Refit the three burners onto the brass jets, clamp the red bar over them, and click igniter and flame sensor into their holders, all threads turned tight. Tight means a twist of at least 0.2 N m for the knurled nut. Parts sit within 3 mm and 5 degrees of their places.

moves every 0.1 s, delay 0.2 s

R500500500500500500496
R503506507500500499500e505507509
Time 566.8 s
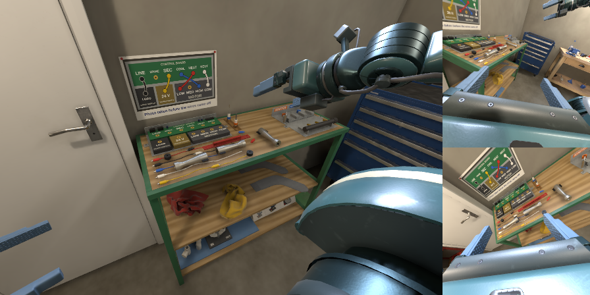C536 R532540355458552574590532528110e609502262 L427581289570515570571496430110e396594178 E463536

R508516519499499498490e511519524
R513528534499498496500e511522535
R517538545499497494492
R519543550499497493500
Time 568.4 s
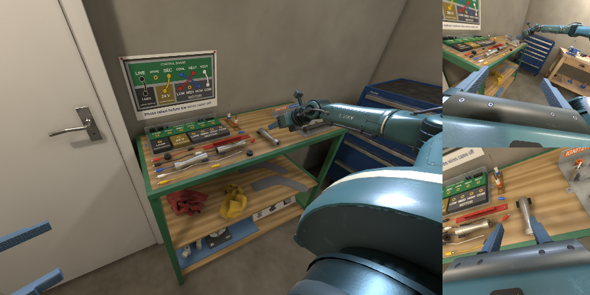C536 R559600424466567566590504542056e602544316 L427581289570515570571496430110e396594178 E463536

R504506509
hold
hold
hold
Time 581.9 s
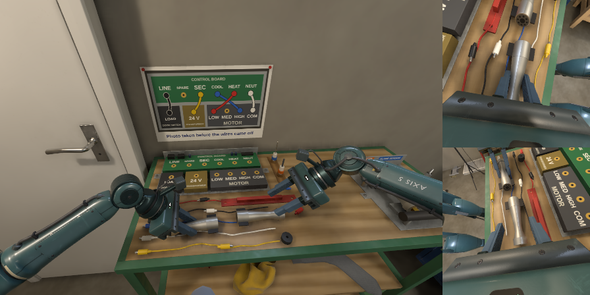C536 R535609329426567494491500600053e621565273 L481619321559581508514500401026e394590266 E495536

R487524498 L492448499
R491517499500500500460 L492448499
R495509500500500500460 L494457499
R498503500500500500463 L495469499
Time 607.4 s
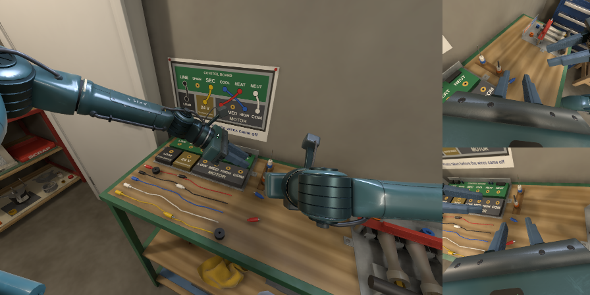C536 R536585331504566575600499495037e609548277 L519585350583556498496503400028e420518314 E512536

B500519517
B500515513
B500511510
B501507506
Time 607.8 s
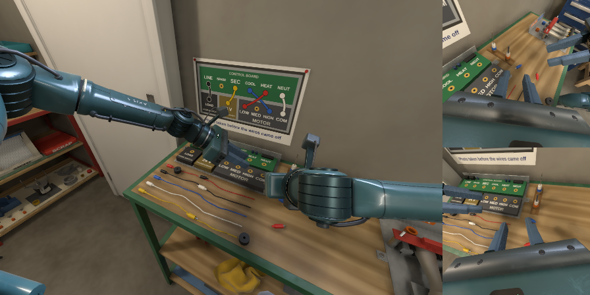C536 R536585331504566575600499495037e609548277 L519585350583556498496503400028e420518314 E512536

hold
hold
hold
hold
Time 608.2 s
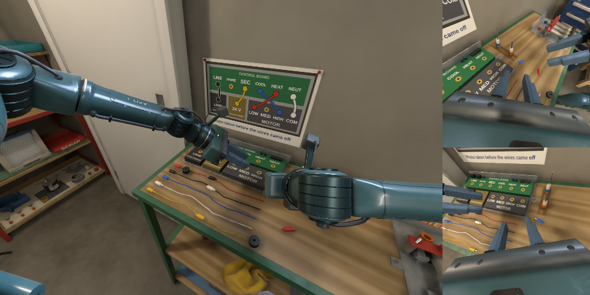C536 R536585331504566575600499495037e609548277 L519585350583556498496503400028e420518314 E512536

hold
R497505495494503501500 L486506507500504507503e503495499
R493511490487507501505 L470512514501507516509e506493500
R488517484479511503500 L453517523503511524500e508495501
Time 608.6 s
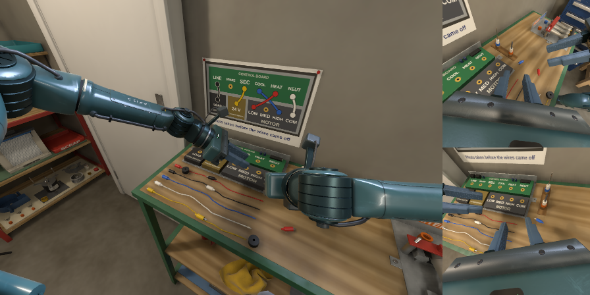C536 R536585331504566575600499495037e609548277 L519585350583556498496503400028e420518314 E512536

R484521478474514504504 L442522528504514530506e511501504
R482524474471516507500 L436523533506515533500e511508506
R480524473470516509504 L434523534508515533506e510514508
R480522474471516510500e483513508 L434522534509515532500e509517508
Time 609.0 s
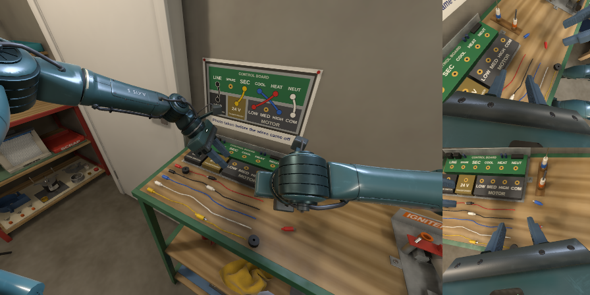C536 R532592324511584554598500481046e601550283 L501591359560579490480502402043e422516314 E512536

R480519477474515510500e488507505 L437520533510514531503e507519507
R484514482480512509500e494507502 L449515528510512525500e503517505
R489510487486508507500 L463511521508509518500e500514503
R495505493493504504500 L481506511505505509500e499508502
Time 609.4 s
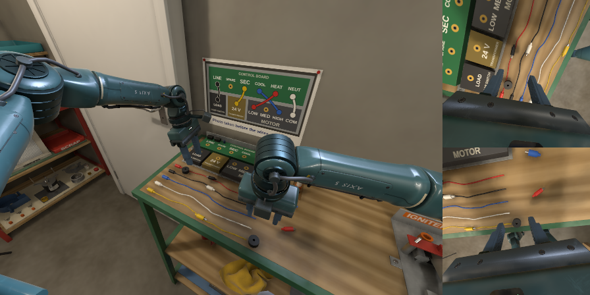C536 R524601314506599513591500459050e593555287 L474600373517598493459500409052e426523317 E512536

L494502504502502503500
hold
R500500500 L500500500
R500502500500500500496 L501503500500500500494
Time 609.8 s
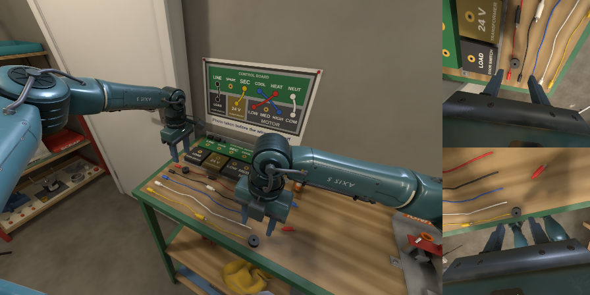C536 R521604310500600500588500452050e592557287 L464603379500600500452500412052e426527318 E512536

R500513500 L502514500e501511503
R501526501 L504526501500500501494e503520504
R501535501 L504534501
R501537501 L504535501
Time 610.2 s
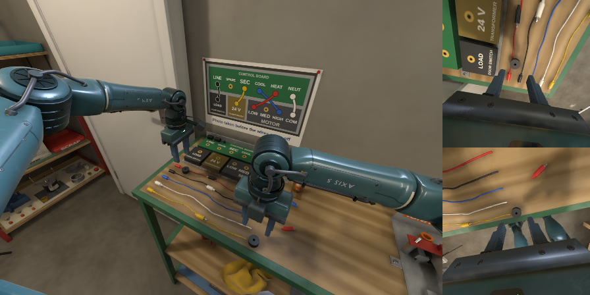C536 R521606310500600500588500452046e592558287 L465605379500600500452500412046e426528319 E512536

R500531500 L502530500
R500522500500500500497 L500522500
R500511500 L500512500
R500503500
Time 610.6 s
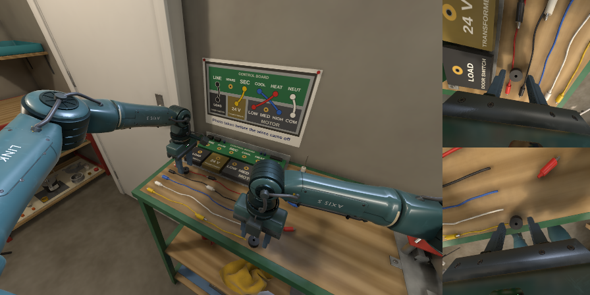C536 R521620310500600500588500452046e592565285 L466619379499600500452500412044e428537320 E512536

R500500500
R500500500500500500460 L500499500500500500460
R500500500500500500460 L500500500500500500460
R500500500500500500465 L500500500500500500460
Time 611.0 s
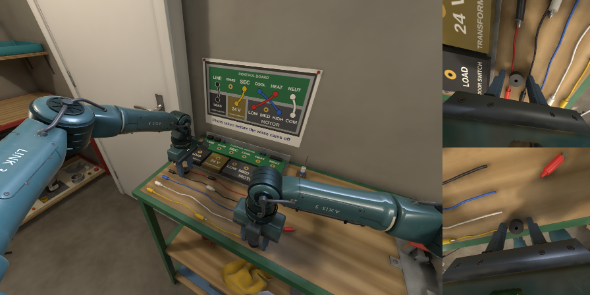C536 R521623310500600500588500452043e592567285 L466622379499600500452500412044e429539321 E512536

hold
hold
hold
hold
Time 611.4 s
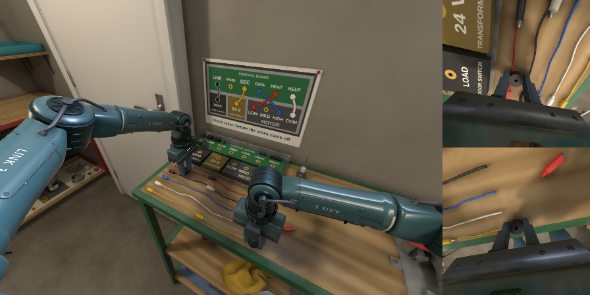C536 R521623310500600500588500452028e592567285 L466622379499600500452500412028e429539321 E512536

hold
R500487500 L500487500
R500473500 L500474500
R500459500 L500460501
R500452499 L500454500
R499447499 L500448500
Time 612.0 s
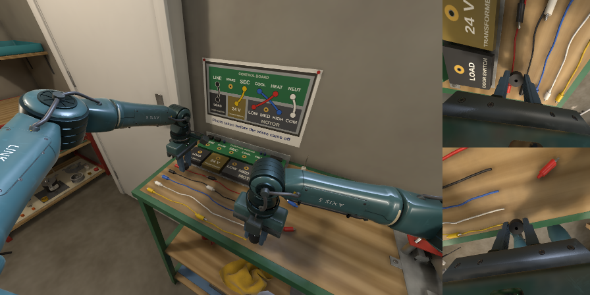C536 R521616310500600500588500452028e592564285 L466615379499600500452500412028e428536320 E512536

R499447499e499467507 L500449500e498474494
R500455500e501464505 L500457500
R500467500e500472503 L500469500
R500484500e500487501 L500484500
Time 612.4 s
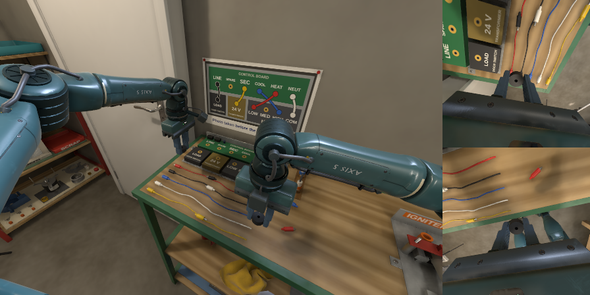C536 R521594310500600500588500452028e592553288 L466594380500600500452500412028e426526318 E512536

R499495500
hold
hold
hold
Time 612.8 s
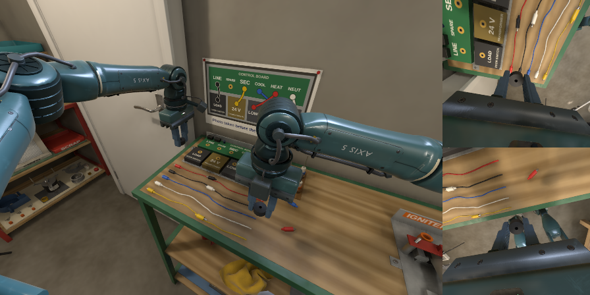C536 R521588310500600500588500452028e592546289 L466588379499600500452500412028e426522317 E512536

hold
B500498497
B500495488
R501500500 B500490475
R502500500500500501500 B500484462
B501478450
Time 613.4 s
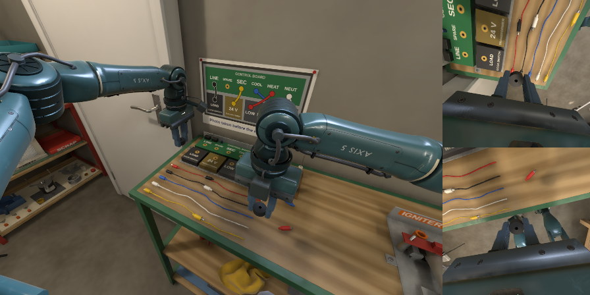C536 R521588310501600500588499452028e591546290 L466588379500600500452500412028e425522317 E512536

B501474440
B500471432
B499468427
B499467423
